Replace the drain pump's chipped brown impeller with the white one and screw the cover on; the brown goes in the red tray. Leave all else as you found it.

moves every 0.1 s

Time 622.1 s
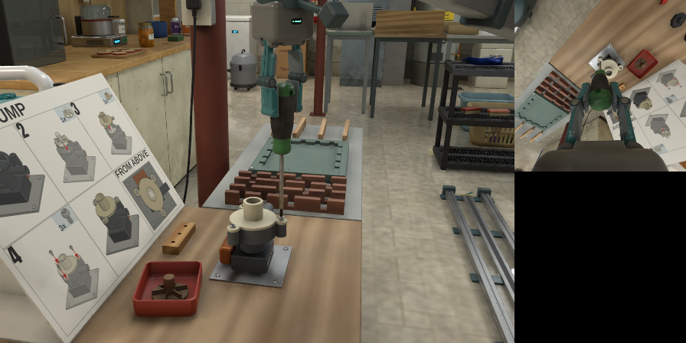C521 R508536416501600500418500443032e531486423

R500502500500578501500
R500502500500578501500
R500502500500578501500
R500502500500578501500
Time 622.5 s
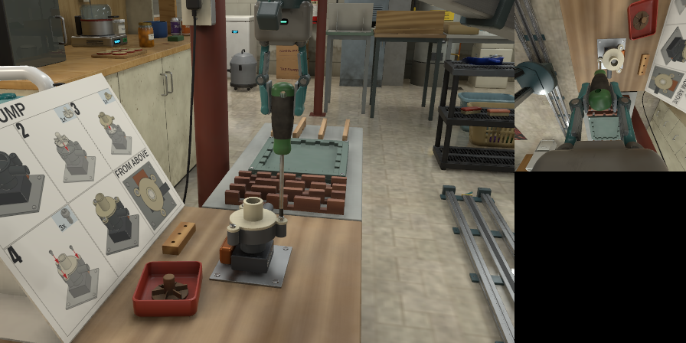C521 R508536416500600500404500528032e531486423

R500502500500578501500
R500502500500574500500
R499502500500554500500
hold
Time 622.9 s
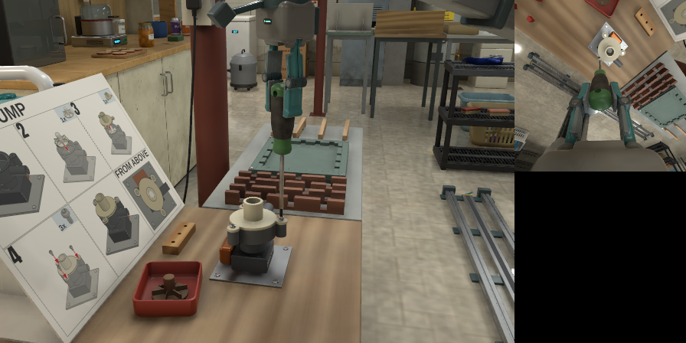C521 R508536416500600500450500586032e531486423

hold
hold
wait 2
R500499500
R500496500500497501500
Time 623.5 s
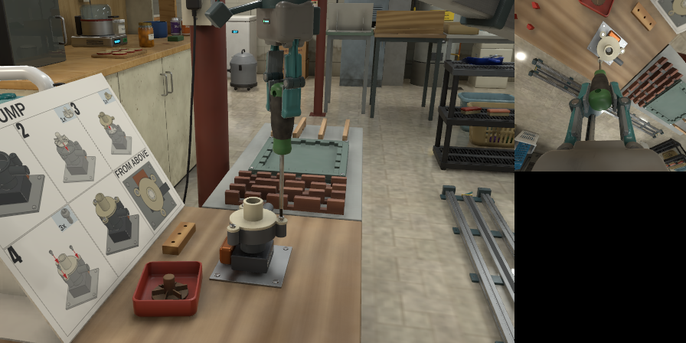C521 R508536416500600500454500589032e531486423

R500495500500476501500
R500495500500452501500
R499498500501433500500
R499499500501426500500
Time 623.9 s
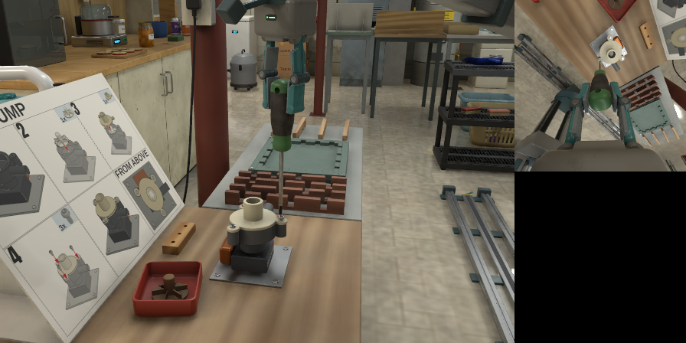C521 R508535416499600500421500561032e532485423

R499500500500424500500
R500500500500423500500
R500500500500423500500
R500500500500423500500
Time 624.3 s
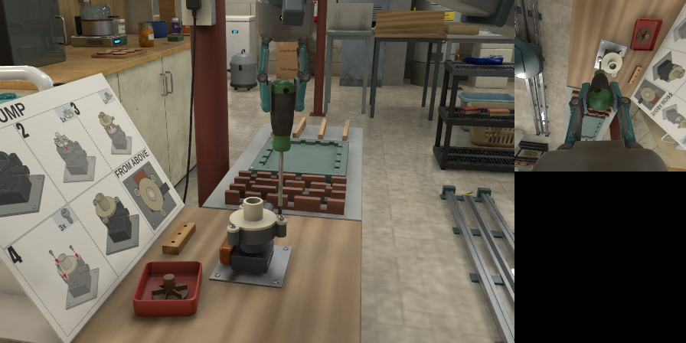C521 R508535416499600500401499488032e531485423

R499499500500423499500
R499499500500423499500
R499500499500423500500
R500500499500423500500
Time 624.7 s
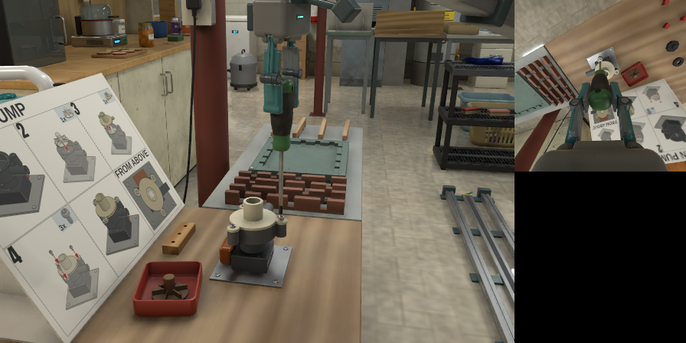C521 R508535416500600500457500410032e531485423

R501500499500423500500
R501500500500424500500
R501500500500424500500
R500500500500423500500
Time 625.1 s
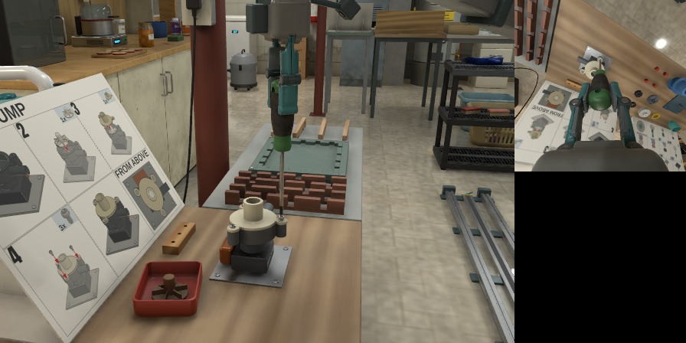C521 R508535416500600500542500409032e531485422

R500499499500423500500
R500499499500423500500
R501499500500423500500
R501500500500423501500
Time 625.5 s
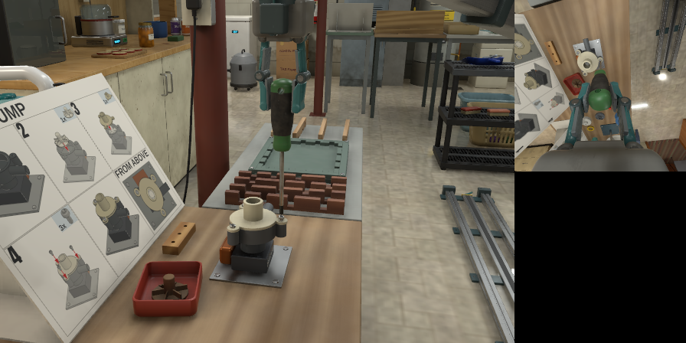C521 R508535415500600500597500476032e531485422

R501500501500423501500
R501501500500427500500
R500503500500448500500
R500506500500476500500
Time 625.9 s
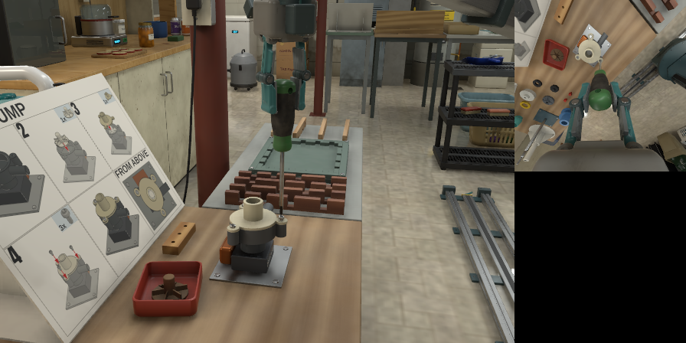C521 R508535416500600500583500555032e531485422

R500506500500515500500
R500504500500546500500
R499503500500567500500
R499502500500575500500
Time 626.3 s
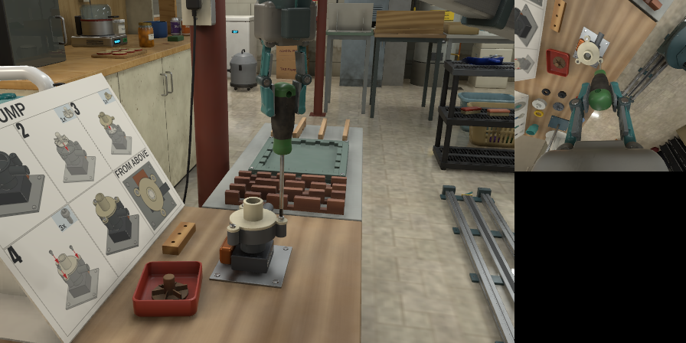C521 R508536415500600500597500524032e531486422

R499502500500577500500
R499502500500577500500
R499502500500578500500
R499502500500578500500
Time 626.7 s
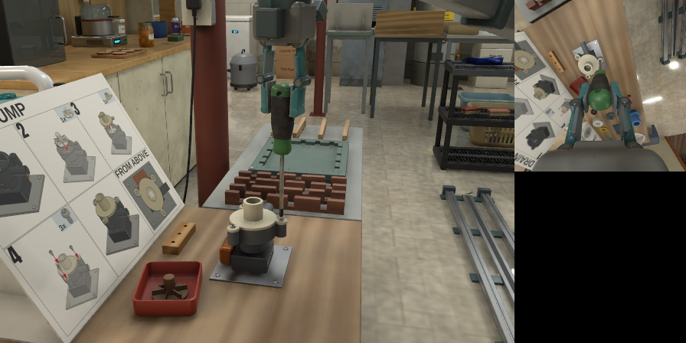C521 R508536416500600500580500440032e531486422

R499502500500578500500
R499502500500578500500
R499502501500578500500
R499502501500578500500
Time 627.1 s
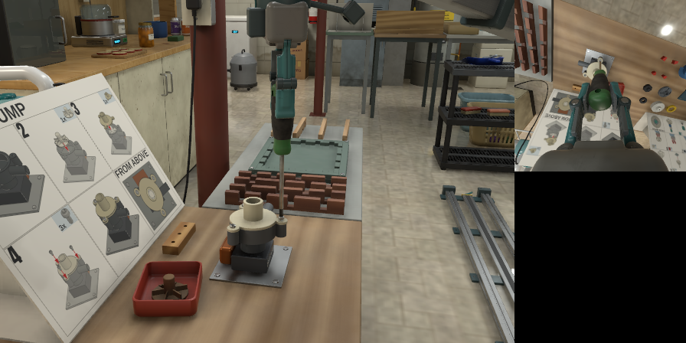C521 R508536416500600500503500400032e531486422

R500502501500578501500
R500502501500578501500
R500502501500577501500
R500502501500577500500
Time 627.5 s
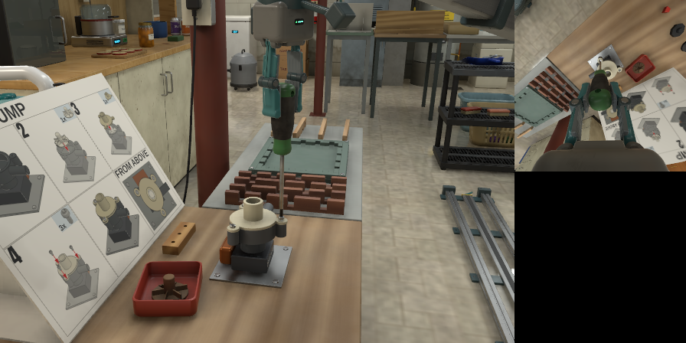C521 R508536416500600500424500435032e531486423

R500502500500578500500
R500502500500578500500
R500502500500578500500
R500502500500578500500
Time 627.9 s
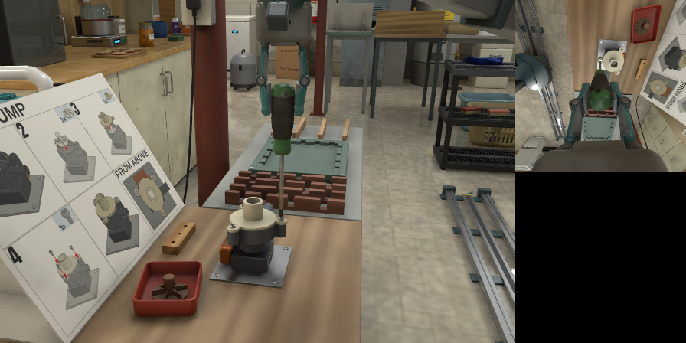C521 R508536416500600500402500518032e531486423

R500502500500578500500
R500502500501574500500
R500502500501553500500
hold
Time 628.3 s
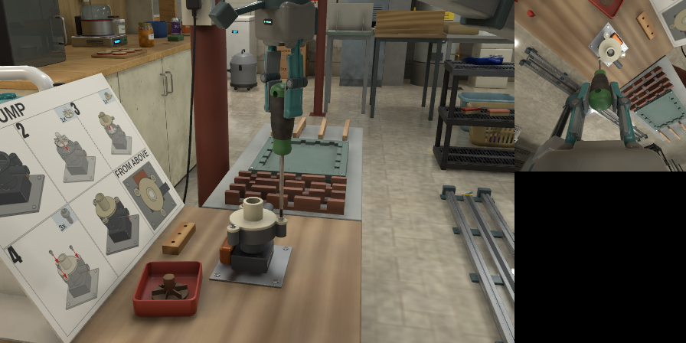C521 R508536416500600500446500584032e531486423

R500502500500511501500
hold
hold
hold
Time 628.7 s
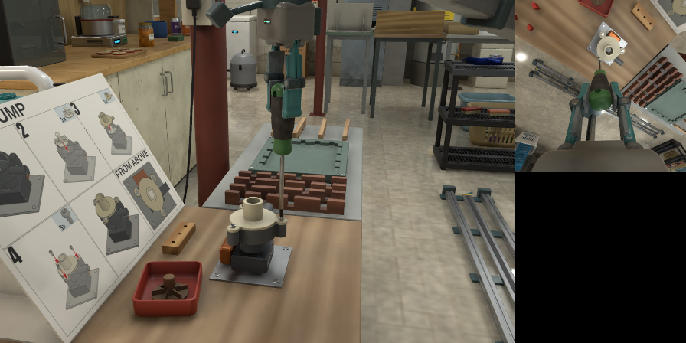C521 R509536416500600500454500589032e531486423

R499499500
R499496500500496500500
R499495500500475500500
R500495500501451500500
R500498500501433501500
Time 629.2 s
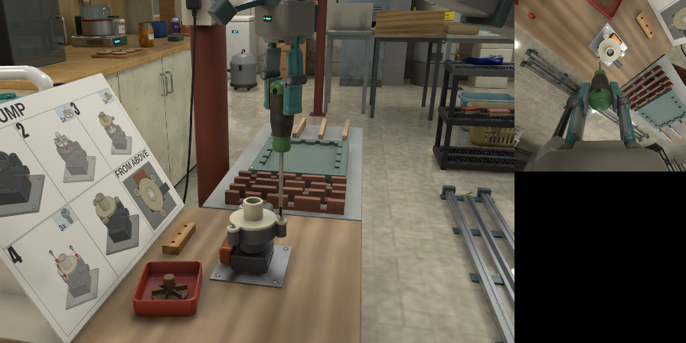C521 R508535416500600500435500576032e531485423

R500499500500426500500
R499500500500424500500
R499500500500423499500
R499500500500423500500
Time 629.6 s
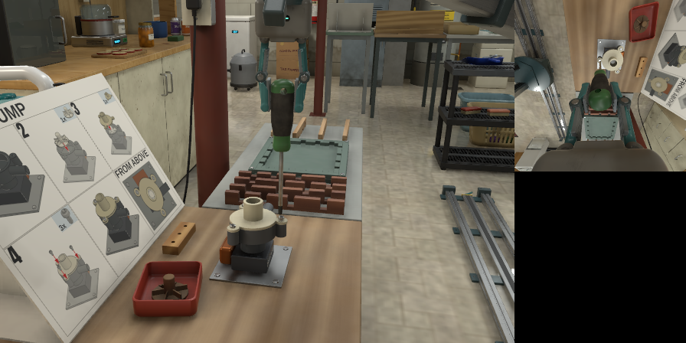C521 R508535416500600500400500499032e531485423

R500500500500423500500
R500499500500424500500
R500499499500423500500
R499499499500423500500
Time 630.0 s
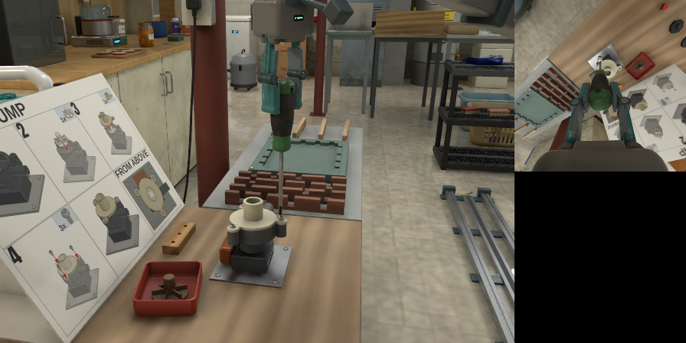C521 R508535416500600500437500422032e531485423

R500500499500423500500
R500500499500423500500
R500500499500423500500
R500500499500423500500
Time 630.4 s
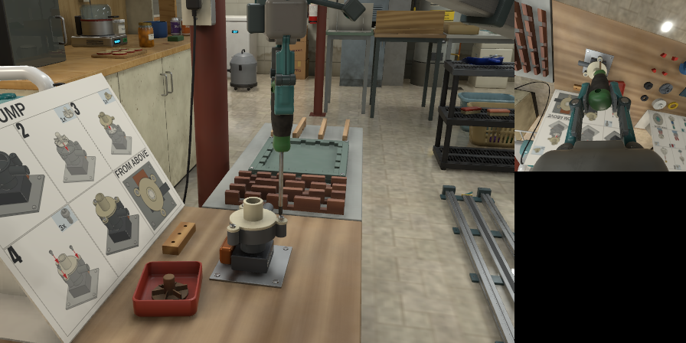C521 R508535415500600500522500402032e531485422

R501500500501423500500
R501500500501423500500
R501500500500423500500
R501500500500424500500
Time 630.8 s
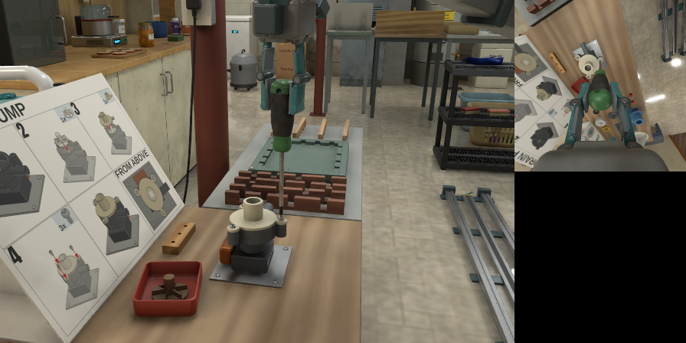C521 R508535415500600500590500456032e531485422

R501500500500424500500
R501499500500423500500
R500500500500427500500
R500503501500448500500
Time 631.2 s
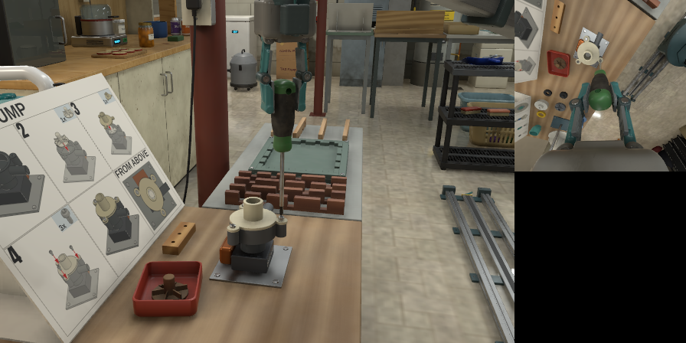C521 R508535415500600500591500541032e531485422

R500506501500476500500
R500506500500515500500
R500504500500546500500
R499503499500566500500
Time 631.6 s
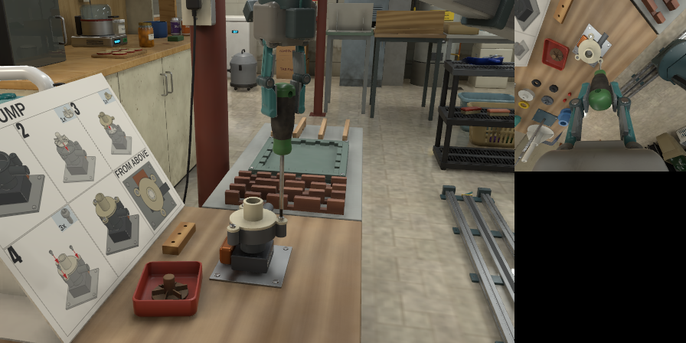C521 R508536416500600500590500543032e531486422

R499502499500574500500
R499502499500577500500
R499502500500578500500
R499502500500578500500
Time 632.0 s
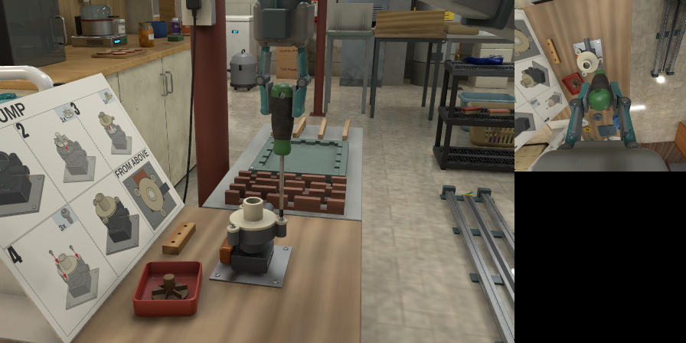C521 R508536415500600500591500459032e531486422

R499502500499578500500
R499502500500578500500
R499502500500578501500
R499502500500578501500
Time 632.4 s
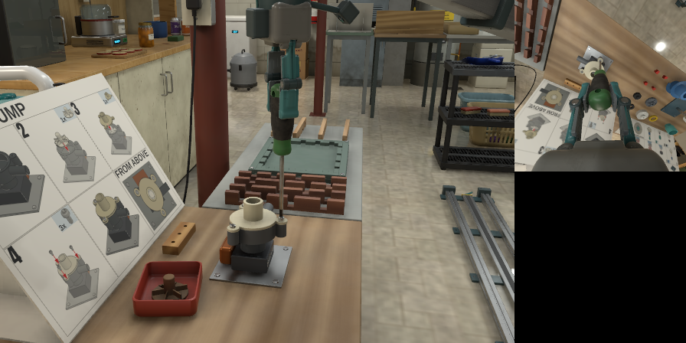C521 R508536415500600500526500403032e531486422

R499502501500578501500
R499502501499578501500
R499502501499578501500
R500502501500578501500
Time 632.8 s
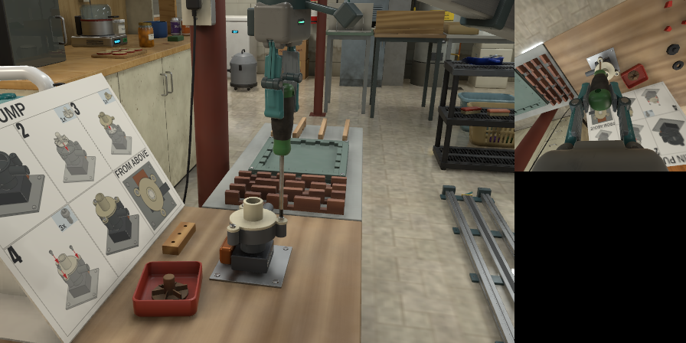C521 R508536416500600500441500420032e531486422

R500502500500578500500
R500502500500578500500
R500502500500578501500
R500502500500577501500
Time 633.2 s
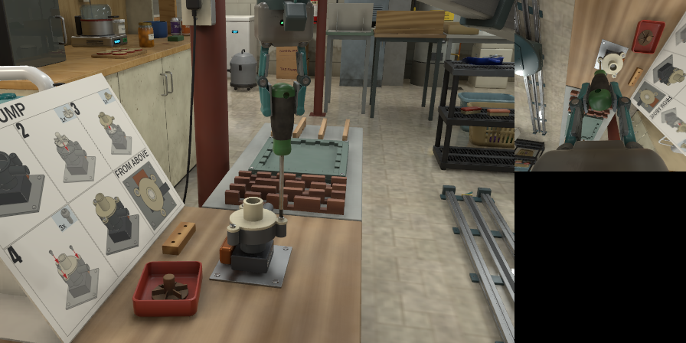C521 R508536416500600500400500496032e531486423

R500502500500577501500
R500502500500578500500
R500502500500574500500
R500502500500553500500
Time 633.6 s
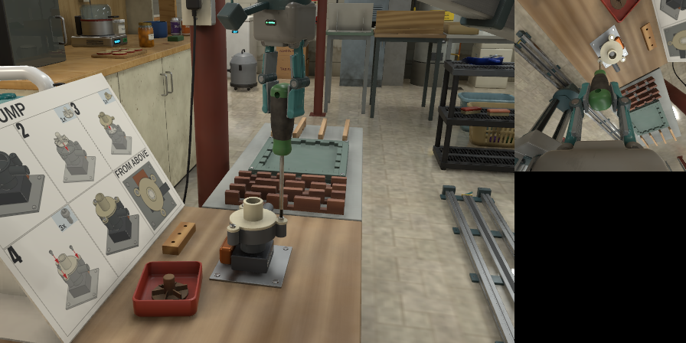C521 R508536416500600500433500575032e531486423

R500502500500529500500
hold
hold
hold
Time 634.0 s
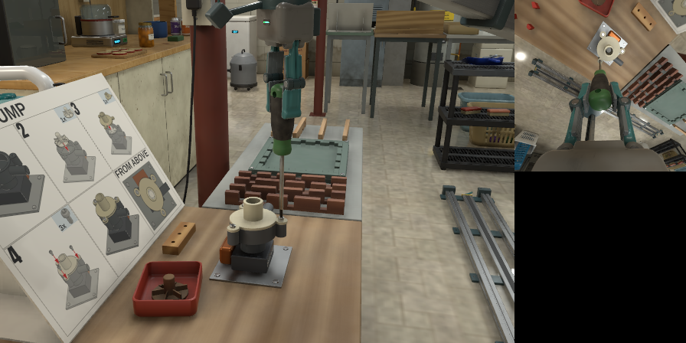C521 R508536416500600500454500589032e531486423

hold
R500499500
R500496500500496500500
R500495500500476500500
R500495500500452500500
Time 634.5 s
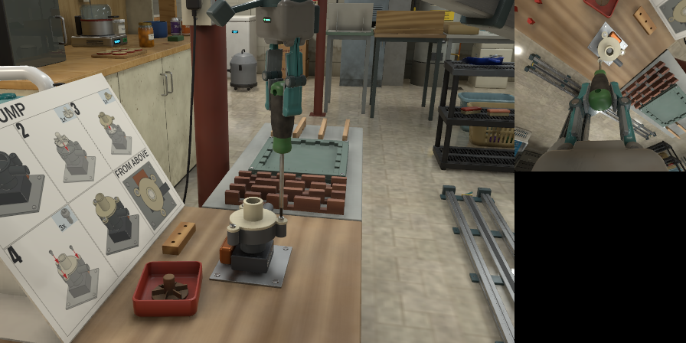C521 R508535416500600500442500581032e531486423

R499498500500433500500
R499499500500426500500
R499500500500424500500
R500500500500424500500
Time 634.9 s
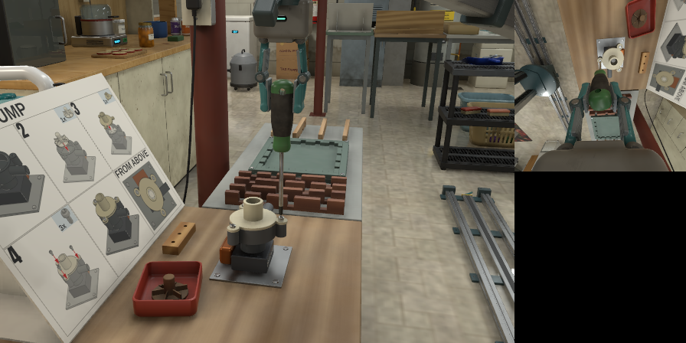C521 R508535416500600500401500511032e531485423

R500500500500423500500
R500500499500423500500
R499499499500423500500
R499499499500423500500
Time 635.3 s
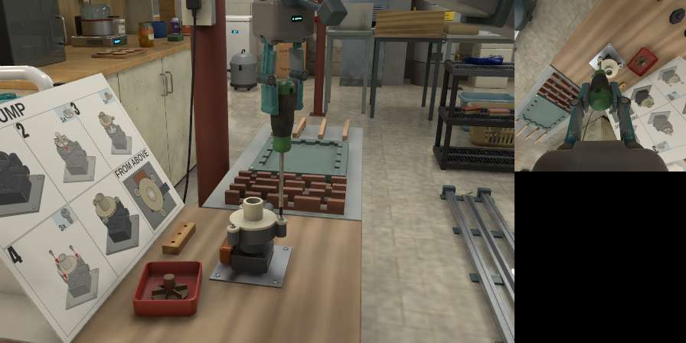C521 R508535416500600500429500429032e531485422

R500500500500423500500
R500500500500423500500
R500500499500423500500
R500500499500423500500
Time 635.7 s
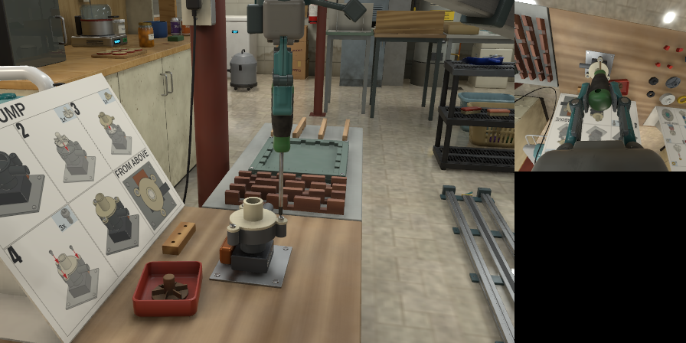C521 R508535415500600500511500401032e531485422

R500500499500423500500
R501500500500423500500
R501499500500423500500
R501499500500423500500
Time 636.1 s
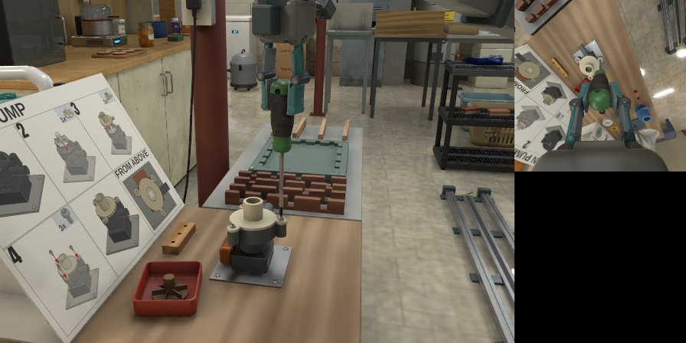C521 R508535415500600500584500446032e531485422

R501499500500424500500
R501500500500424500500
R501500500500423500500
R500501500500427500500
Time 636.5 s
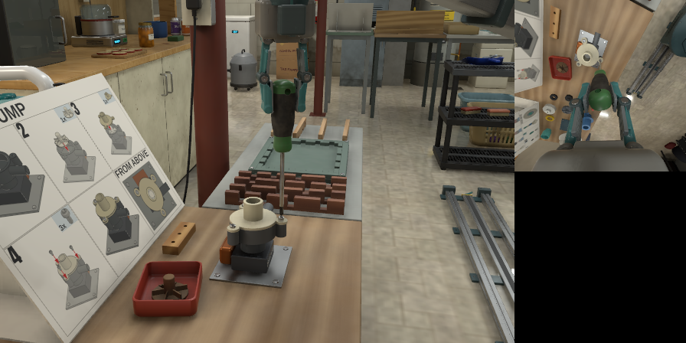C521 R508535415500600500595500531032e531485422

R500504500500448500500
R500506500500476500500
R500506500500515500500
R500504500500546500500
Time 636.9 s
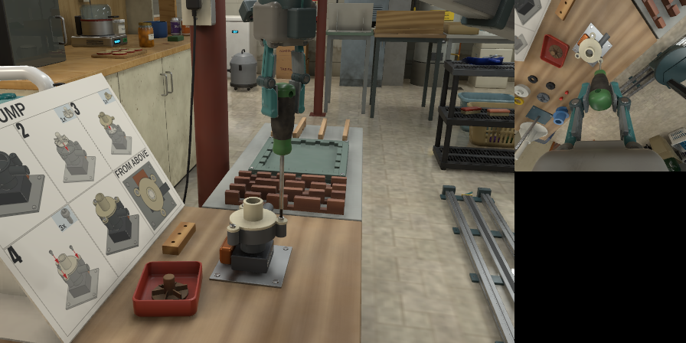C521 R508536415500600500586500551032e531486422

R499503500500566500500
R499502500500574500500
R499502500500577500500
R499502500500578500500
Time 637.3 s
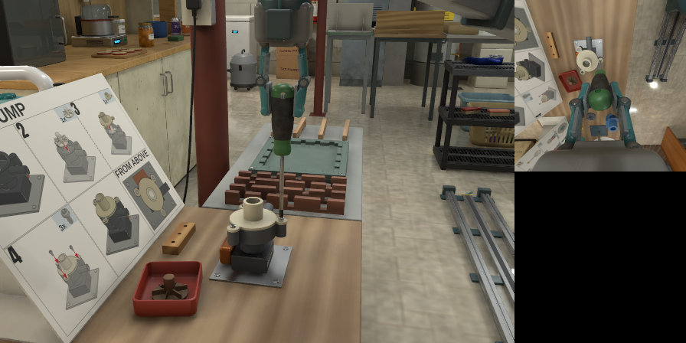C521 R508536415500600500595500470032e531486422

R499502500500578500500
R499502500500578500500
R499502500500578500500
R499502500500578500500
